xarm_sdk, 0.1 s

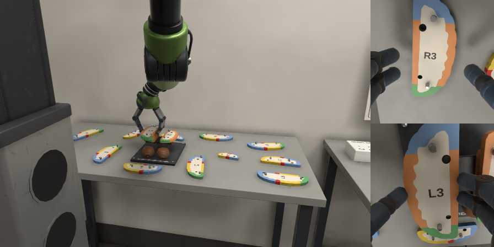R 579 0 92, 0 -2 -100, 0 -100 2, 53, tips 0 -36 145, 12 34 146, -12 34 147. L 450 396 50, -1 0 -100, 100 1 -1, 70, tips 0 44 145, 12 -43 146, -12 -43 147. Base. Camera -372 -348 452, 93 20 -32, 21 -98 0
right.set_servo_cartesian([579.3, 0.2, 92.3, 179.0, -0.2, 0.3])
right.set_gripper_position(356)
right.move_thumb(0.0, -35.6, 144.9)
right.move_index(11.5, 34.3, 146.4)
right.move_middle(-11.5, 34.3, 146.8)
left.set_servo_cartesian([450.0, 396.3, 50.1, -179.4, -0.1, 90.4])
left.set_gripper_position(473)
left.move_thumb(0.0, 44.2, 145.0)
left.move_index(11.5, -43.1, 146.4)
left.move_middle(-11.5, -43.0, 146.6)
base.move(0.0, 0.0, 0.0)

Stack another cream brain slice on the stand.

right.set_servo_cartesian([578.1, -0.6, 90.5, 179.0, -0.3, 0.3])
right.set_gripper_position(255)
right.move_thumb(0.0, -22.8, 142.4)
right.move_index(11.5, 23.8, 144.7)
right.move_middle(-11.5, 22.6, 144.8)
left.set_servo_cartesian([450.0, 396.2, 50.2, -179.4, -0.1, 90.4])
left.set_gripper_position(476)
left.move_thumb(0.0, 44.5, 145.0)
left.move_middle(-11.5, -43.3, 146.7)
base.move(-0.1, -0.1, 0.0)
